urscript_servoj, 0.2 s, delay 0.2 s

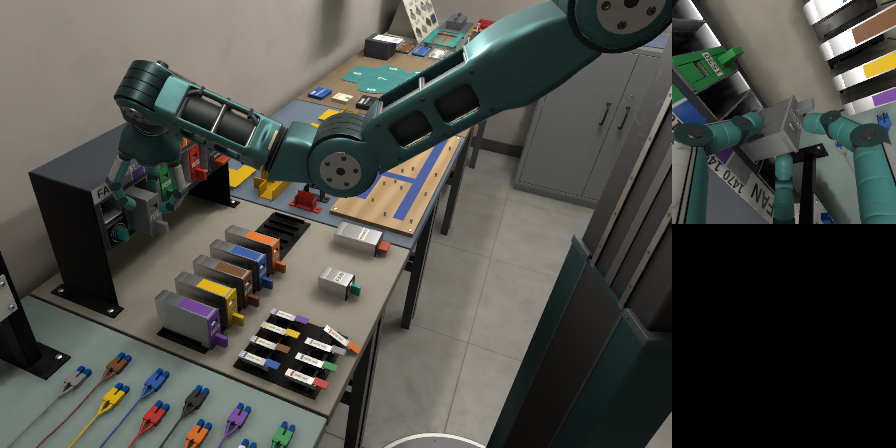R joints 10 43 66 -41 -86 -107, 642 -179 208, 19 -9 -98, -9 99 -11, 43, tips 0 -31 153, 25 14 152, -26 15 152. Torso joints 811. Base. Camera 395 551 684, -8 -81 -58, -100 4 7
servoj([0.1720, 0.7556, 1.1568, -0.7202, -1.4935, -1.8758])
rq_move(180)
set_thumb([0.000, -0.031, 0.153])
set_index([0.025, 0.014, 0.152])
set_middle([-0.026, 0.015, 0.152])
set_torso([0.811])
set_base([0.000, 0.000, 0.0000])

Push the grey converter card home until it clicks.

servoj([0.1336, 0.5685, 1.4753, -0.7659, -1.6206, -1.8971])
rq_move(179)
set_index([0.025, 0.015, 0.152])
set_middle([-0.027, 0.015, 0.152])
set_base([0.000, 0.000, 0.0001])
